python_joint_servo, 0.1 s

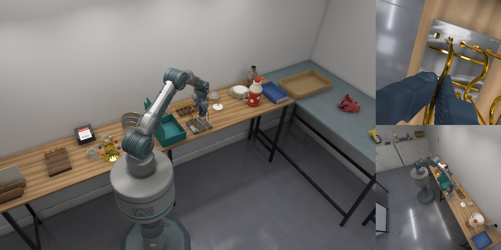R joints 36 57 76 -2 48 33, 565 -390 934, -3 -1 -100, 92 39 -3, 4. Torso joints 295. Base. Camera -983 -197 2283, 73 -4 -68, -7 -100 -1
arm.servo_j([0.620, 0.987, 1.333, -0.037, 0.838, 0.574])
arm.gripper.move(0.004)
torso.move(0.295)
base.move(0.000, 0.000, 0.000)

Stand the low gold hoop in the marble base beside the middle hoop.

arm.servo_j([0.619, 1.009, 1.320, -0.016, 0.814, 0.564])
arm.gripper.move(0.000)
